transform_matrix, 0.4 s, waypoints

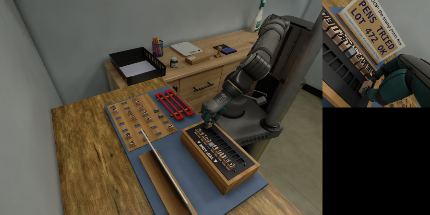R 337 235 112, 11 -12 -99, 98 20 8, 1, tips 17 26 105, 18 51 106, 4 28 69. Base. Camera 601 609 550, -19 -73 -65, -96 27 -1
matrix: -0.188 0.976 0.105 0.337 0.973 0.200 -0.116 0.235 -0.134 0.081 -0.988 0.112; gripper: 0.001; thumb: 0.017 0.026 0.105; index: 0.018 0.051 0.106; middle: 0.004 0.028 0.069
base: 0.000 0.000 0.000

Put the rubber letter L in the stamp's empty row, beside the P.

matrix: -0.169 0.978 0.124 0.336 0.976 0.183 -0.118 0.233 -0.138 0.101 -0.985 0.105; gripper: 0.000; thumb: 0.018 0.031 0.103; index: 0.017 0.046 0.104; middle: 0.005 0.028 0.069
